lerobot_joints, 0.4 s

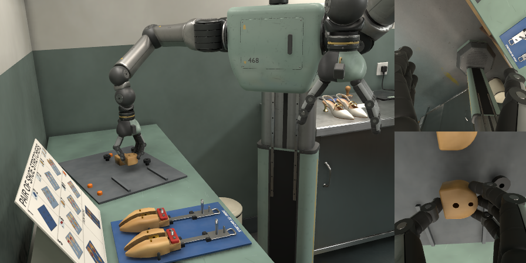R joints 88 117 -117 121 -64 -14 -61, 189 -541 921, 0 0 -100, -88 48 0, 45, tips 0 -33 144, 23 21 146, 0 30 146, -23 21 146. L joints 138 40 -130 110 -73 31 -118, 497 255 1208, 0 0 -100, 0 -100 0, 126, tips 0 76 145, 23 -74 147, 0 -74 147, -23 -74 147. Torso joints 850. Base. Camera 1325 354 1429, -85 -45 -29, -45 89 -4
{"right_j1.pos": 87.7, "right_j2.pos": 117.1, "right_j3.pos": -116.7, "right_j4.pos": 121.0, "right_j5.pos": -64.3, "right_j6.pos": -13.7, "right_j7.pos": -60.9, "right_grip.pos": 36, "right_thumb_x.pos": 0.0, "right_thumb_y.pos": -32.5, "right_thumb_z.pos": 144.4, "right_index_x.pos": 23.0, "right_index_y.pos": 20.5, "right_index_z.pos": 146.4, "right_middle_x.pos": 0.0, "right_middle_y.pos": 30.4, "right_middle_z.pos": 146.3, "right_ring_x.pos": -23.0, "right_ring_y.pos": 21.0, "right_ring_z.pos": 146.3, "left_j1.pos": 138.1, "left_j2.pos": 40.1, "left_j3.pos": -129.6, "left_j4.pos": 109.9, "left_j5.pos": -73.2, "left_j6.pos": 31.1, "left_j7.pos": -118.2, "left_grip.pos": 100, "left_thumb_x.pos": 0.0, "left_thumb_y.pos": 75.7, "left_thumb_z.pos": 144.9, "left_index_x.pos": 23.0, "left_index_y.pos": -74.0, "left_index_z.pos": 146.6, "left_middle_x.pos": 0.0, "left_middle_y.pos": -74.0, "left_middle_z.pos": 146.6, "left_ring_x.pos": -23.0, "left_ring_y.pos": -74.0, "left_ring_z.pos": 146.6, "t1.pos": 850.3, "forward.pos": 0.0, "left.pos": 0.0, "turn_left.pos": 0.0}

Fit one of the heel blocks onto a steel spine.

{"right_j1.pos": 87.9, "right_j2.pos": 106.5, "right_j3.pos": -113.0, "right_j4.pos": 128.6, "right_j5.pos": -70.0, "right_j6.pos": -14.4, "right_j7.pos": -39.0, "right_grip.pos": 24, "right_thumb_x.pos": 0.0, "right_thumb_y.pos": -5.8, "right_thumb_z.pos": 135.3, "right_index_x.pos": 23.0, "right_index_y.pos": 4.8, "right_index_z.pos": 141.4, "right_middle_x.pos": 0.0, "right_middle_y.pos": 16.4, "right_middle_z.pos": 142.7, "right_ring_x.pos": -23.0, "right_ring_y.pos": 7.3, "right_ring_z.pos": 141.6, "left_j1.pos": 138.0, "left_j2.pos": 40.1, "left_j3.pos": -129.6, "left_j4.pos": 109.8, "left_j5.pos": -73.2, "left_j6.pos": 31.1, "left_j7.pos": -118.2, "left_grip.pos": 100, "left_thumb_x.pos": 0.0, "left_thumb_y.pos": 75.7, "left_thumb_z.pos": 144.9, "left_index_x.pos": 23.0, "left_index_y.pos": -74.0, "left_index_z.pos": 146.6, "left_middle_x.pos": 0.0, "left_middle_y.pos": -74.0, "left_middle_z.pos": 146.6, "left_ring_x.pos": -23.0, "left_ring_y.pos": -74.0, "left_ring_z.pos": 146.6, "t1.pos": 850.3, "forward.pos": 0.1, "left.pos": 0.1, "turn_left.pos": 0.0}
